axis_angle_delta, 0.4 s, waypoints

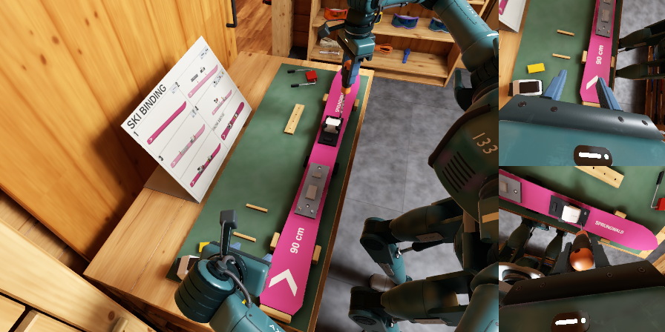R 383 -243 216, 0 0 -100, 55 -83 0, 33. L 462 316 168, -2 -62 -79, -100 4 0, 56. Base. Camera 338 536 745, 28 -57 -77, -93 -36 -7

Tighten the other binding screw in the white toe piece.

right position: 0.0 0.0 -0.2; rotation: 0.00 0.00 -1.00 50.0; gripper: 0.0
left position: 0.0 0.0 0.0
base: 0.0 0.0 0.0
